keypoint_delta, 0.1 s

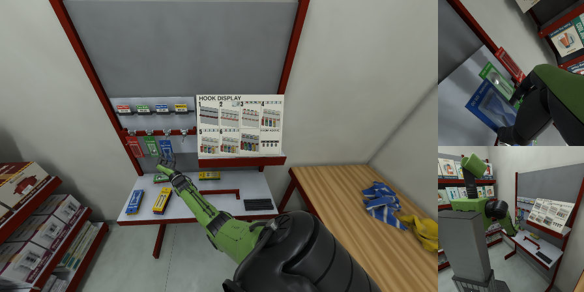R -284 531 599, -7 -31 95, -100 -1 -8, 25, tips 15 19 124, 15 74 125, 6 45 63, -10 43 56. Base. Head -44 38. Camera 832, 0 62 79, 100 0 0

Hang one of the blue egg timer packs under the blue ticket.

R498499515487502498518501501t500510499i501490498m500500500r500500500 B500500500 E500500
